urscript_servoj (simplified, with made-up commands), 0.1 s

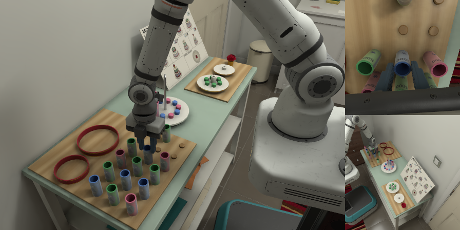R joints -17 38 121 0 20 110, 509 128 826, -1 0 -100, -100 6 1, 31. Torso joints 530. Base. Camera 238 690 1447, 25 -75 -62, -95 -32 0
servoj([-0.2904, 0.6666, 2.1117, -0.0032, 0.3474, 1.9283])
rq_move(184)
set_torso([0.530])
set_base([0.000, 0.000, 0.0000])

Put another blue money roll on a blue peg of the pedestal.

servoj([-0.2904, 0.6665, 2.1116, -0.0023, 0.3475, 1.9273])
rq_move(201)
set_base([0.000, 0.000, 0.0002])
